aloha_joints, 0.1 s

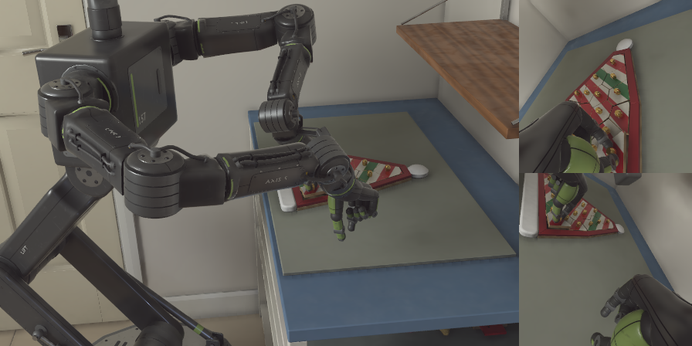R joints 84 40 -92 84 106 -52 -34, 541 -116 76, 0 1 -100, 34 94 1, 12, tips 15 28 124, 15 66 126, 7 43 74, -10 40 66, -22 39 59. L joints 97 16 -113 107 77 -102 159, 425 107 51, -1 -1 -100, -37 -93 1, 1, tips 16 -35 124, 16 -57 126, 6 -45 62, -10 -43 56, -22 -41 51. Torso joints 351. Base. Camera 713 -1231 757, -26 86 -44, 96 27 -4
[1.695, 0.279, -1.979, 1.866, 1.347, -1.772, 2.770, 0.01, 0.016, -0.035, 0.124, 0.016, -0.057, 0.126, 0.006, -0.045, 0.062, -0.010, -0.043, 0.056, -0.022, -0.041, 0.051, 1.470, 0.701, -1.597, 1.468, 1.848, -0.901, -0.593, 0.13, 0.015, 0.028, 0.124, 0.015, 0.066, 0.126, 0.007, 0.043, 0.074, -0.010, 0.040, 0.066, -0.022, 0.039, 0.059, 0.351, 0.000, 0.000, 0.000]

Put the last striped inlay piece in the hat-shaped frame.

[1.694, 0.283, -1.989, 1.885, 1.317, -1.757, 2.739, 0.00, 0.017, -0.050, 0.119, 0.019, -0.042, 0.120, 0.006, -0.045, 0.062, -0.011, -0.043, 0.056, -0.021, -0.041, 0.051, 1.469, 0.701, -1.597, 1.468, 1.848, -0.901, -0.593, 0.13, 0.015, 0.028, 0.124, 0.015, 0.066, 0.126, 0.007, 0.043, 0.074, -0.010, 0.041, 0.065, -0.021, 0.039, 0.060, 0.351, 0.000, 0.000, 0.000]
